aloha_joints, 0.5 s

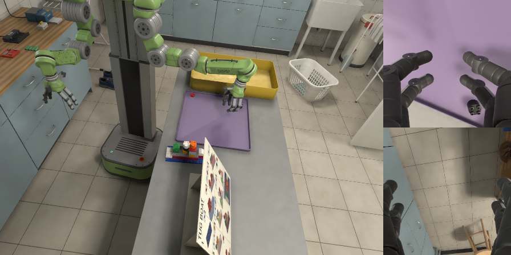R joints -5 -37 95 59 109 160 24, 427 -166 107, 0 0 -100, 0 100 0, 126, tips 18 -74 147, 18 74 147, -18 74 147, -18 -74 147. L joints 85 21 64 19 67 -147 10, 156 690 95, 11 -17 -98, -83 -55 0, 39, tips 18 28 147, 18 -27 146, -18 -27 147, -18 27 147. Torso joints 739. Base. Camera 1300 673 1044, -69 -11 -71, -24 97 8
[1.485, 0.363, 1.115, 0.324, 1.174, -2.562, 0.175, 0.31, 0.018, 0.028, 0.147, 0.018, -0.027, 0.146, -0.018, -0.027, 0.147, -0.018, 0.027, 0.147, -0.085, -0.650, 1.660, 1.034, 1.908, 2.796, 0.421, 1.00, 0.018, -0.074, 0.147, 0.018, 0.074, 0.147, -0.018, 0.074, 0.147, -0.018, -0.074, 0.147, 0.739, 0.000, 0.000, 0.000]

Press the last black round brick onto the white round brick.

[1.672, 0.623, 0.764, 0.339, 1.041, -2.412, -0.016, 0.31, 0.018, 0.028, 0.147, 0.018, -0.028, 0.147, -0.018, -0.027, 0.147, -0.018, 0.027, 0.147, -0.085, -0.649, 1.659, 1.033, 1.908, 2.795, 0.421, 1.00, 0.018, -0.074, 0.147, 0.018, 0.074, 0.147, -0.018, 0.074, 0.147, -0.018, -0.074, 0.147, 0.739, 0.000, 0.000, 0.000]
